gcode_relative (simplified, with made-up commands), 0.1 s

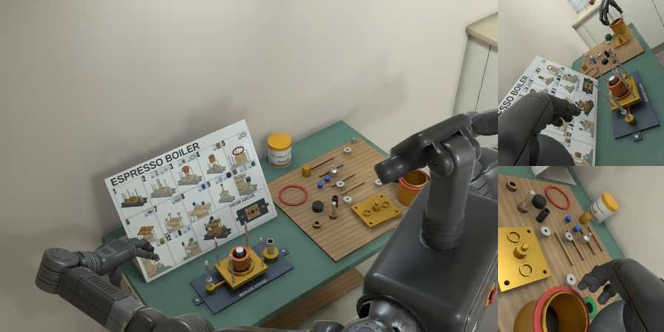R 224 -549 113, 2 -10 -99, 99 12 1, 92, tips 15 -12 123, 21 92 127, 4 97 123, -12 84 116, -18 34 63. L 595 193 209, -4 -28 -96, 10 95 -28, 96, tips 15 12 123, 21 -106 124, 4 -106 125, -13 -107 122, -28 -104 102. Base. Camera -147 727 1281, 45 -60 -66, -83 -56 -6

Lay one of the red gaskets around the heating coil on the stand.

T1 G91 G1 X0.0 Y0.0 Z0.0 A0.0 B0.0 C0.0 S96.0
T1 M100 (index) 0.0 1.4 -0.9
T1 M100 (middle) 0.0 2.0 1.0
T1 M100 (ring) 0.0 1.6 0.9
T2 G91 G1 X0.3 Y-0.1 Z-0.2
